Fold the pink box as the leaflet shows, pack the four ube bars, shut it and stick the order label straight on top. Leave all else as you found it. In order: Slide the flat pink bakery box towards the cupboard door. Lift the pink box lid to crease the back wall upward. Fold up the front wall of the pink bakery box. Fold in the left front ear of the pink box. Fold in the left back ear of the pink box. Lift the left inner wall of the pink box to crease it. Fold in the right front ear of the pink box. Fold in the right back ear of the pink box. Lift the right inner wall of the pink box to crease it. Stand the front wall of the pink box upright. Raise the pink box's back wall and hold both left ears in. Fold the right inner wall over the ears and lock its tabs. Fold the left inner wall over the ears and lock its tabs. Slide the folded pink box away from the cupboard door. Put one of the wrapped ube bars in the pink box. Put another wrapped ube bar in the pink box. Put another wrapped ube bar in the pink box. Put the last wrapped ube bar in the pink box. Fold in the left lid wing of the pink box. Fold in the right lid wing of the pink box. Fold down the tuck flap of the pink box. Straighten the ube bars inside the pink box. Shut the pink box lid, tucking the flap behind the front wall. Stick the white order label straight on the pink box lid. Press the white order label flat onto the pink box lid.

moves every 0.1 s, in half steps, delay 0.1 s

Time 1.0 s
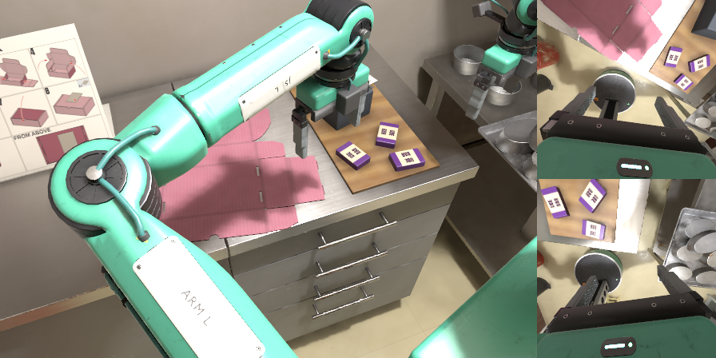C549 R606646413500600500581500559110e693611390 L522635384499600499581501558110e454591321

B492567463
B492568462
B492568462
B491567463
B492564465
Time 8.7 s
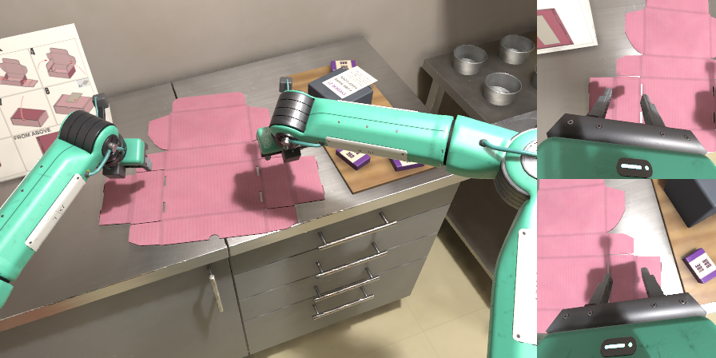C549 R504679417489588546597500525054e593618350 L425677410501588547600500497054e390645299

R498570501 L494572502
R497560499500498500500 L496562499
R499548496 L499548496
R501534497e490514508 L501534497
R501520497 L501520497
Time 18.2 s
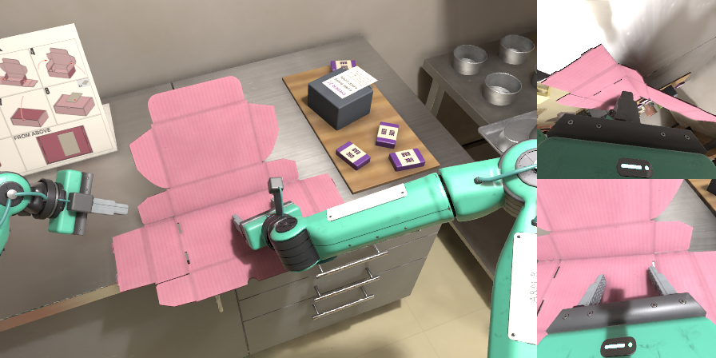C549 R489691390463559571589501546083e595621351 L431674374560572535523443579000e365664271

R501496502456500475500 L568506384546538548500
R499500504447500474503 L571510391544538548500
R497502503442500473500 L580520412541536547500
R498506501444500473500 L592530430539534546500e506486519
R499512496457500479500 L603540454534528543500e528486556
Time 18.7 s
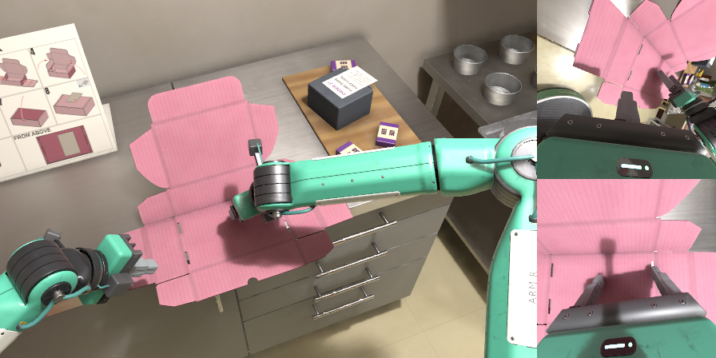C549 R489690392484593532589500546089e585616351 L453678345538577551575442531000e361661264

R501518496470500485500 L608546469531524542500e544492584
R503528497485500493500 L599544479527520535500e551498588
R504532499 L580534486522516528500
R504528499 L547520490512510517500
L516506497504504505500
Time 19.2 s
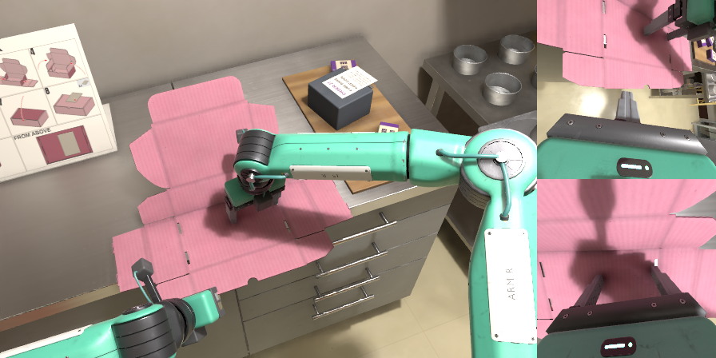C549 R488693391489598519589501547089e581620353 L476688339525573563593464506000e373659283

R501528497
hold
L501500502
hold
L499500503
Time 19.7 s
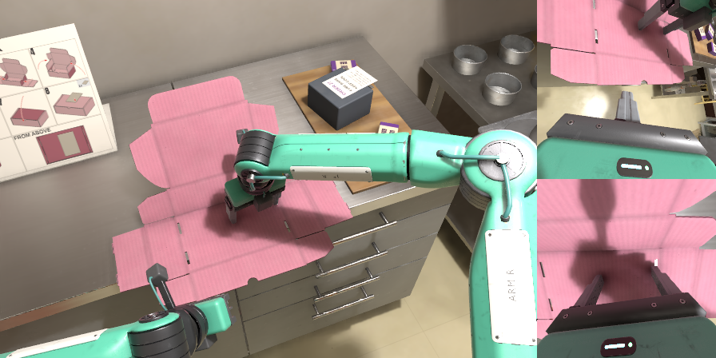C549 R488693391489598519589501547089e581620353 L476688339525573563593464505000e373659284

L499502504
hold
hold
hold
L502526506
L503552514
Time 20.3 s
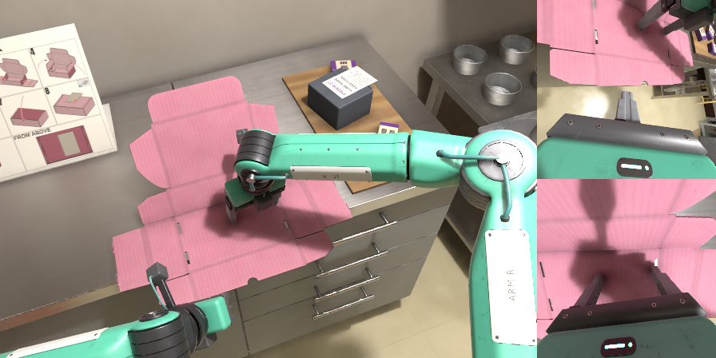C549 R488693391489598519589501547089e581620353 L476689340525573564593464505000e373661284

L497552528
L493532542
L491498543
L492468539
L492446539
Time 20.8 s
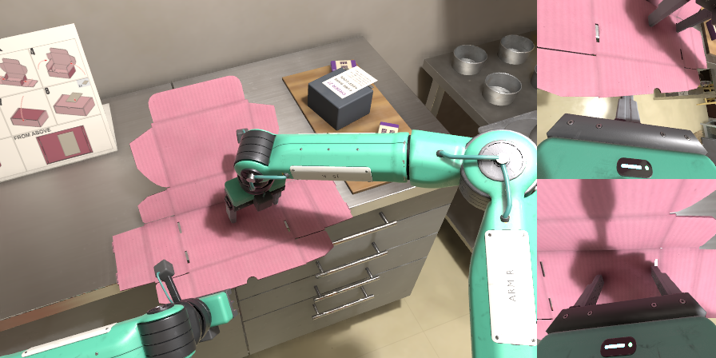C549 R488693392489598519589501546089e581620353 L475697348525574563593464505000e374664284

L491438537
L490442544
L485452549500500500500
R504528494 L481466555
L480484558
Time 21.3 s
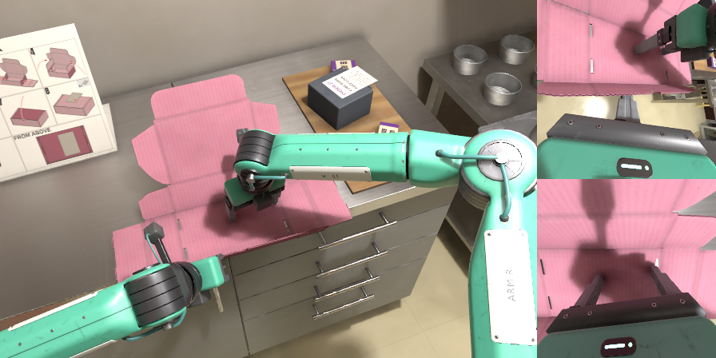C549 R488693392489597519589501545088e581620353 L472684358525574562593464505000e375658286

L482500553
L485508543
L490504527
hold
hold
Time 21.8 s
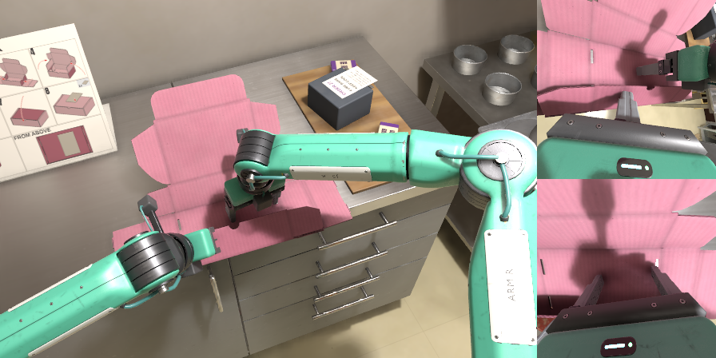C549 R488693392489597519589501545088e581620353 L468684369525574563593464505000e376659287

L499498498
L509492476e496486495
L517488450e493488492
L514500430496502495500e485502480
L504516425488504489500e471514465
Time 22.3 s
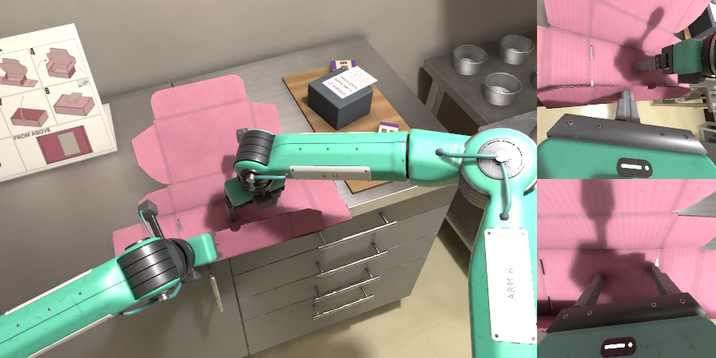C549 R488693392489597520589501545088e581620353 L470683359526574562593462505000e374658285

L479520425475506477500e454524440
L456520428465510465500
L450520447462510462500
L457520468463508460500
L463520483463506460500
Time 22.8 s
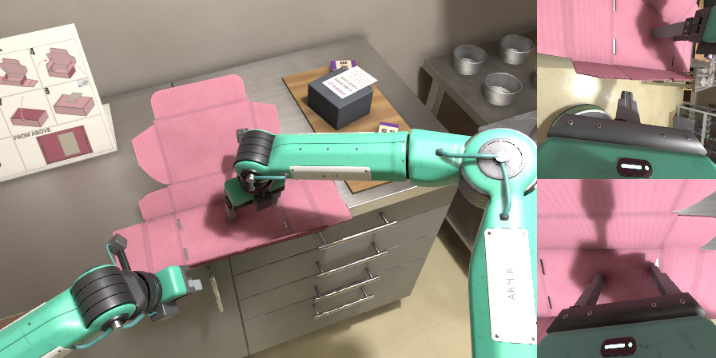C549 R488693392489597519589501545088e581620354 L462688344549577540581442512000e362667266

L464518493466504463500
L478510499479504475500
L494504500
hold
hold
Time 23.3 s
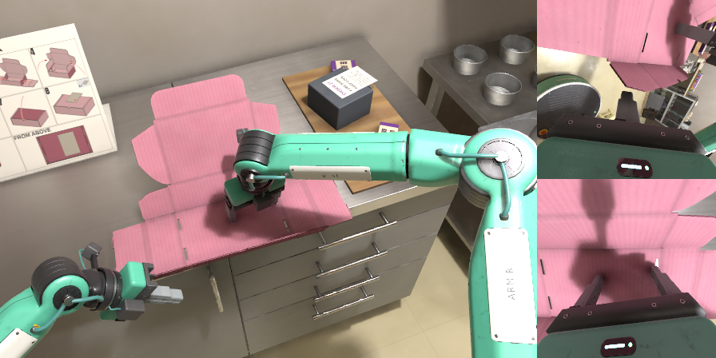C549 R488693392489598519589501545088e581620354 L456692342567570523566429523000e360673261

hold
hold
L502500499
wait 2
L484498522500502500500
L467496547500506500500
L461494564
